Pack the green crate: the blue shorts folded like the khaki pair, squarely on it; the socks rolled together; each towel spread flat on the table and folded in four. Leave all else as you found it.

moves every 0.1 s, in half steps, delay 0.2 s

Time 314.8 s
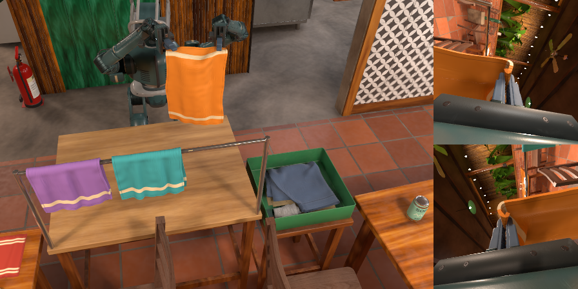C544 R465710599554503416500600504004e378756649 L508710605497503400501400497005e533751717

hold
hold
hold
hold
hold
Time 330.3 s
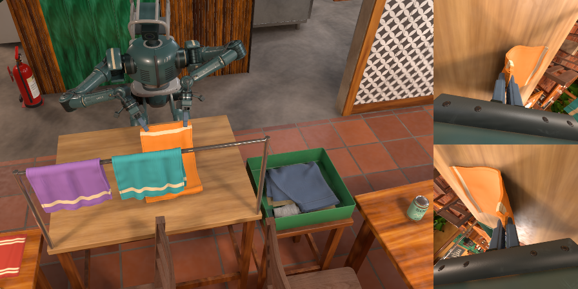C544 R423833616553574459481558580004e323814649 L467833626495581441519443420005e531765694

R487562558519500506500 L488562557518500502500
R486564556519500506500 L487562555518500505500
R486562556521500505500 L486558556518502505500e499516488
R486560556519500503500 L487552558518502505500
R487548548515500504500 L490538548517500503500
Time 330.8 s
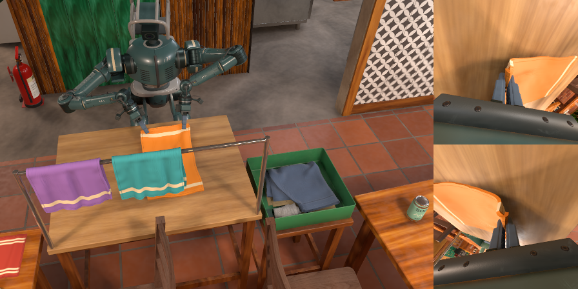C544 R420849631550582472479543588004e319820653 L464849641492589455521457412005e532771691

R491534536512500504500 L492526535514500502500
R495518518 L498514518508500501500
R497508507504500502500
hold
R500500500 L500500500
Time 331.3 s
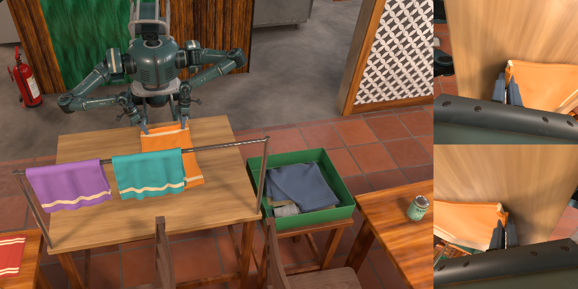C544 R418856638549585479479535591004e317822655 L462855649490592463521466409005e532773690

R500500500501500502510 L500500500500500500510
R500500503506500501503 L498498501506500501503
R501498504510500500509 L498498504511500502505
R500496507515500504500 L496498505515500504500
R500498510519500506517 L495498511519500503521
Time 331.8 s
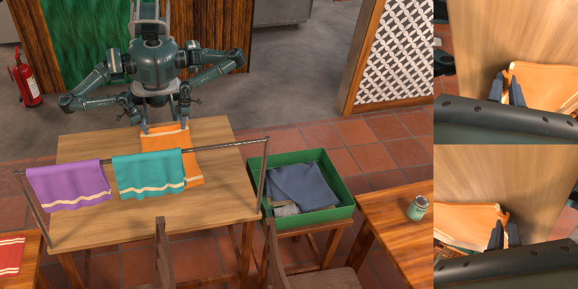C544 R418856639548586482478531593011e318822655 L462855649490594466522469407008e532773690

R499498513518500505500 L496496512519500503500
R498496514517502503514 L496496515517500503515
R497496517514502502500 L497498517512500504500
R498496518511500502515 L497498519511500502515
R497498517511500502500 L495496518511500502500
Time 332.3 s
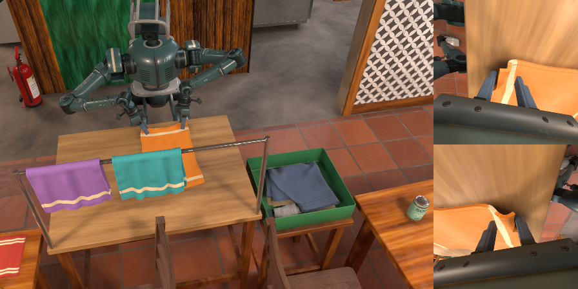C544 R417855642544590495478516596040e320821653 L461854652487597480522484404040e532773690

R498492514511500502506 L495492513511502502506
R499474508509500506500 L499476508511502505500e505490511
R500456503507500510500 L500456503509500506500
R500448497506500513500 L500446497507500507500
R501450494506500513500 L501452494507500507500
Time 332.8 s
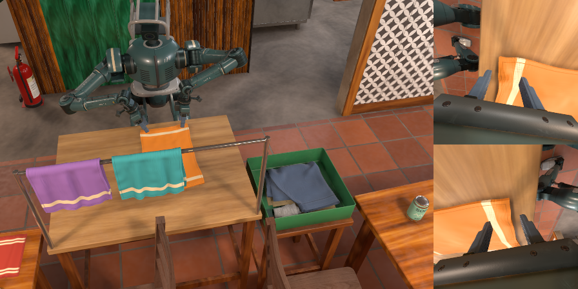C544 R417850645540592503478507597055e322819650 L460849655483598489522493403055e533771692

R502466489506500508500 L505468489506500505500
R504484485503500505503 L506486484504500502503
R506492477502500503500e516486489 L507496475504500502500
R507494468502500503500 L508498470
R510496462502500503500 L508496463502500503500
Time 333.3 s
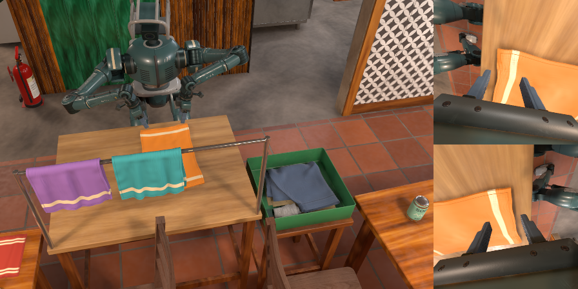C544 R417842642533594507477501597058e328814645 L461842652479598494522499403058e535772694

R511496456503500505500 L509496457502500503500
R511496449 L513498449504500502500e489504484
R512496443501500504500 L514500444
R513496435501500504500 L514498436503500500500
R516498428502500503500 L515498431502500503500
